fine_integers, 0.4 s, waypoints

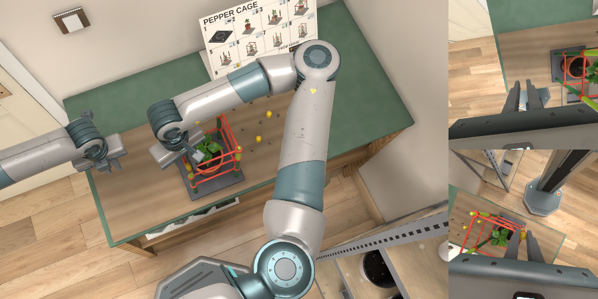R 414 -219 345, -17 -2 -98, -9 100 0, 18. L 545 -42 287, 0 0 -100, -17 -99 0, 18. Base. Camera 114 -140 1428, 26 -16 -95, -54 -84 0
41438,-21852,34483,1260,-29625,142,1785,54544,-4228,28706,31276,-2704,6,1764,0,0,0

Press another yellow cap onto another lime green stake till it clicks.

41374,-21868,33742,1256,-29635,148,23,54541,-4221,28712,31276,-2704,9,1764,-7,-1,-3
